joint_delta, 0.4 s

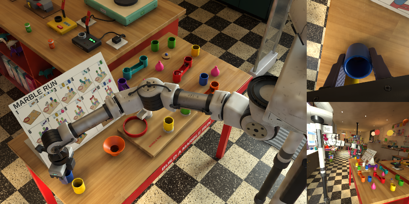R joints 4 80 -99 59 -94 77 39, 821 279 30, 0 0 -100, 29 -96 0, 41. Torso joints 665. Base. Camera 239 679 1145, 31 -59 -74, -89 -46 0

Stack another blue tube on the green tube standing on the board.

R559552518602521543535490 B500500500
